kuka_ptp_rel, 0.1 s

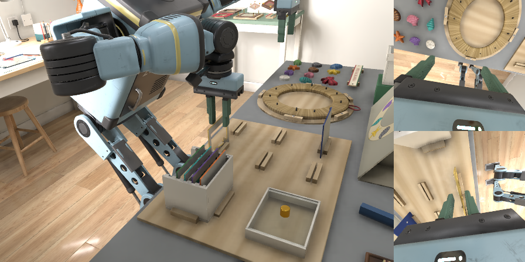R joints 135 54 -96 121 -81 89 -25, 445 -236 102, 0 1 -100, -100 0 0, 26. L joints 150 51 -97 109 -69 98 -122, 469 249 211, 0 0 -100, 0 -100 0, 110. Torso joints 329. Base. Camera 764 -897 474, -44 76 -48, 88 48 -5

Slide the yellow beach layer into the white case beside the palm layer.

R: GRIP(0.4)
